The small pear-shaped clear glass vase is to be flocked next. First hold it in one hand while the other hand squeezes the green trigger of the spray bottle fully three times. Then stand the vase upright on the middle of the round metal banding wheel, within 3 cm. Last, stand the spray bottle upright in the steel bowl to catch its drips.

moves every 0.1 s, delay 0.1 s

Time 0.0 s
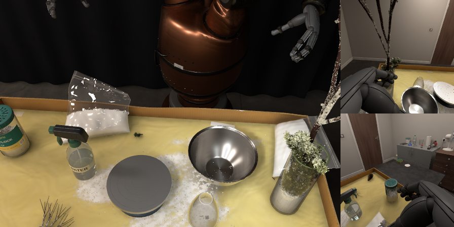C547 R426615465530566431405511469081t513490603i518589604m503590605r489590602e469551567 L575618424424562479471497596081t513510603i518411604m503411605r489410602e571544508

hold
Lt500501500i500498500
Lt500507497i500492496m500495498r500498499
Lt500514493i500486492m500490494r500492496
Lt499517489i500481487m500482488r500488493
Lt500515488i500485489m500487490r500482487
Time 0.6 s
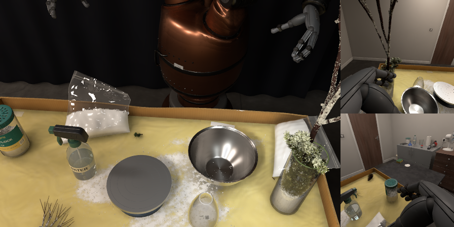C547 R426615465530566431405511469081t513490603i518589604m503590605r489590602e469551567 L575618424424562479471497596081t513522598i518400599m503401600r489403599e571544508

Lt499509492i500490491m500491493r500487490
Lt501504495m500494495
Lr500496497
Lt501500500i500501501m500499500r500501500
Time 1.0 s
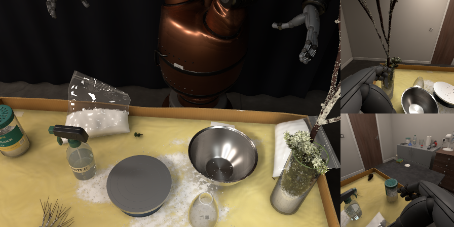C547 R426615465530566431405511469081t513490603i518589604m503590605r489590602e469551567 L575618424424562479471497596081t513531589i518390590m503390591r489390589e571544508

L496501499t500493507i500514510m500512509r500512509
L488502496500501499500t500488509m500512509
L475505492500502499500t500489508i500515510m500513509r500512508
L462508488500503499500i500513507m500512507r500512507
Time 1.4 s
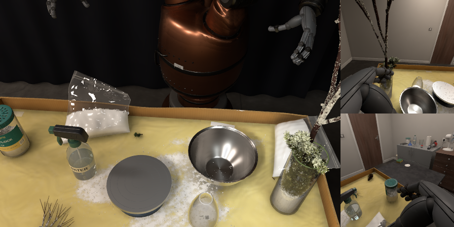C547 R426615465530566431405511469081t513490603i518589604m503590605r489590602e469551567 L570619422425563480473497596081t513522597i518403600m503401600r489401597e571544508

L453510485500504498500t500496502i500513505m500512505r500512505
L449511484500504497500t500496502i500513503m500512503r500511503
L448511484500504498500t500495503i500509501m500511501r500511501
L448511483500505498500t500493504i500513500m500513500r500513500
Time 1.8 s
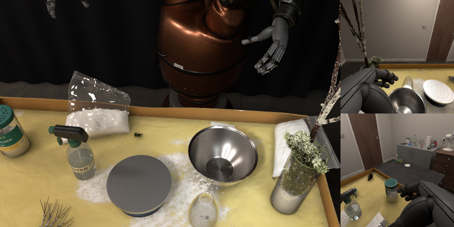C547 R426615465530566431405511469081t513490603i518589604m503590605r489590602e469551567 L548624415426565485479498598081t513516601i518419605m503416605r489415602e573545504

L449511483500505498500t500493503i500506500m500512500r500513500
L448511483500504497500t500487503i500506500m500505500r500505500
L448511483500504497500t500488501i500503500m500504500r500504500
L448510483499504498500t499486501
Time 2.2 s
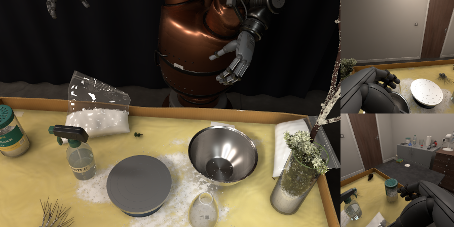C547 R426615465530566431405511469081t513490603i518589604m503590605r489590602e469551567 L526629408428568491486498599064t513503604i518427605m503426605r489426602e575547491

L451510483499504498500t500495501i500504500m500503500
L454510484500503498500t500484501i500510500m500506500
L459509487500503499500t500496500i500500501m500501500
L471506491500502499500t500500499i500497500
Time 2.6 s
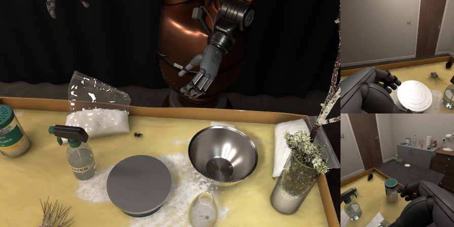C547 R426616465530566431405511469081t513490603i518589604m503590605r489590602e469551567 L506633401429570495492498600045t513490605i518434605m503431605r489428602e573553475

L482503494499501499500t500503499
L485502495499501499500
L485503495499501499500
L484503495
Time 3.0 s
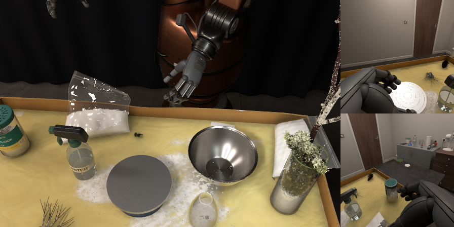C547 R426615466530566431405511469081t513490603i518589604m503590605r489590602e469551567 L499635399430571496493499600052t513493605i518428605m503429605r489428602e568554472

L484503495500501499500
L475505492500503499500
L461508487500504499500
L450511485500504498500e454513484
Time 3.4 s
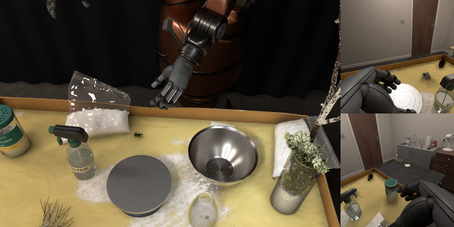C547 R426615466530566431405511469081t513490603i518589604m503590605r489590602e469551567 L487637395431572499497499600052t513493605i518428605m503429605r489428602e557557466

L446512484499504497500e449516487
L446510484499504498500e454520487
L448511484500504498500e460525485
L451510484499505498500e466527484
